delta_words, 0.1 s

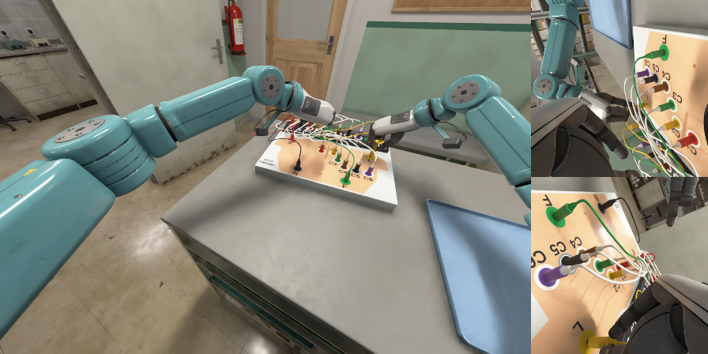R 347 312 474, 15 93 35, -92 0 40, 4, tips 15 33 125, 16 59 126, 6 45 63. L 150 227 473, 32 56 77, -92 0 39, 8, tips 15 -31 124, 15 -63 126, 7 -43 74. Base. Head 0 43. Camera 389, 0 68 73, 100 0 0

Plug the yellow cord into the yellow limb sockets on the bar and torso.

R up 4 away 1 tipnear 5 tipleft 1 open 4t500497500i499505499m500498503 L right 0 open 1t500500500i500501500m500500500 B500500500 E501500
